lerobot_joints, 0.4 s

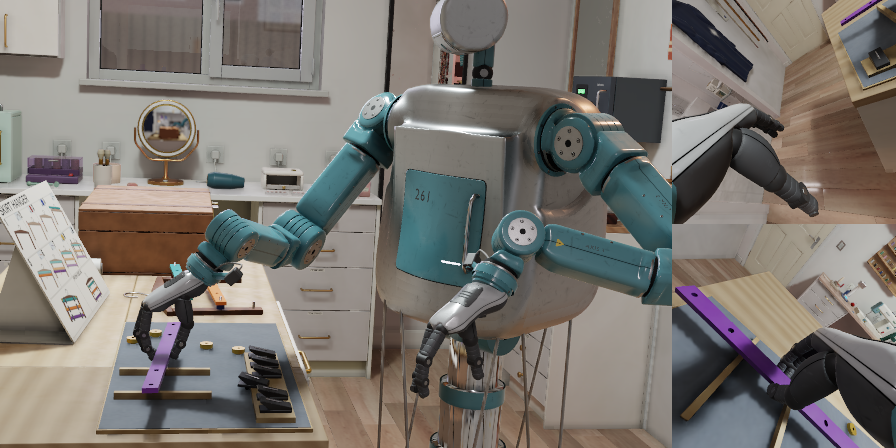R joints 38 10 -35 81 -5 -86 60, 570 -175 69, 1 0 -100, 87 -50 0, 18, tips 17 32 123, 21 66 126, 5 65 125. L joints 3 57 -17 135 28 -76 46, 380 291 125, 0 0 -100, -100 0 0, 96, tips 15 12 123, 21 -106 124, 4 -106 125. Torso joints 410. Base. Camera 1305 1147 530, -63 -76 -15, -78 63 5
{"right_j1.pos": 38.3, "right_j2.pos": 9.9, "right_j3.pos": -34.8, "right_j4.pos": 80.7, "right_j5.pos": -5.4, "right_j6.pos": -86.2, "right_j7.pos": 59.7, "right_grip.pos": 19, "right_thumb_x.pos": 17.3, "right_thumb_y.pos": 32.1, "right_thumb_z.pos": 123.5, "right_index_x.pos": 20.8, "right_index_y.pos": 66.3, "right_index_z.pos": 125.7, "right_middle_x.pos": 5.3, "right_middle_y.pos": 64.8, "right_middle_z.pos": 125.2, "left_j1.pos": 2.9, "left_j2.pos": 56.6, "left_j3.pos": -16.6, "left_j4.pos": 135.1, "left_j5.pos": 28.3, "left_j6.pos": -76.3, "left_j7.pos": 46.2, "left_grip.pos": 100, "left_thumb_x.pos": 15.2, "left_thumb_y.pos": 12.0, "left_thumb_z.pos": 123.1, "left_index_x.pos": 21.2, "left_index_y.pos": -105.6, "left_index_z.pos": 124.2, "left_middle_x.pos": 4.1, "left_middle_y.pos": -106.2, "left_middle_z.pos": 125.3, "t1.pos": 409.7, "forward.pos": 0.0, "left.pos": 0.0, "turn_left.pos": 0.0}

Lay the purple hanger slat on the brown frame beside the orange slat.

{"right_j1.pos": 39.1, "right_j2.pos": 10.0, "right_j3.pos": -34.3, "right_j4.pos": 82.7, "right_j5.pos": -4.9, "right_j6.pos": -88.7, "right_j7.pos": 58.7, "right_grip.pos": 4, "right_thumb_x.pos": 17.7, "right_thumb_y.pos": 49.2, "right_thumb_z.pos": 117.3, "right_index_x.pos": 20.4, "right_index_y.pos": 58.3, "right_index_z.pos": 123.6, "right_middle_x.pos": 5.4, "right_middle_y.pos": 56.1, "right_middle_z.pos": 121.6, "left_j1.pos": 2.9, "left_j2.pos": 56.6, "left_j3.pos": -16.6, "left_j4.pos": 135.1, "left_j5.pos": 28.3, "left_j6.pos": -76.3, "left_j7.pos": 46.2, "left_grip.pos": 100, "left_thumb_x.pos": 15.2, "left_thumb_y.pos": 11.9, "left_thumb_z.pos": 123.1, "left_index_x.pos": 21.2, "left_index_y.pos": -105.6, "left_index_z.pos": 124.3, "left_middle_x.pos": 4.1, "left_middle_y.pos": -106.1, "left_middle_z.pos": 125.3, "t1.pos": 409.7, "forward.pos": 0.0, "left.pos": 0.0, "turn_left.pos": 0.0}
